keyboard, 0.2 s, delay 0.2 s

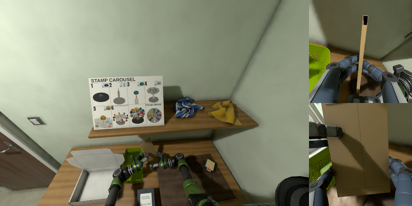R -15 906 437, -77 44 47, 59 20 78, 113, tips 0 -65 146, 12 65 147, -12 65 147. L -67 835 439, 53 23 82, 75 -57 -33, 3, tips 0 11 146, 12 -9 147, -12 -9 147. Base. Camera 1000, 0 58 81, 100 0 0

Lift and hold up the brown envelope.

R> d2 r1 s1 x3 thumb 0 -13 -2 index 0 9 -1 middle 0 9 -2 L> x3
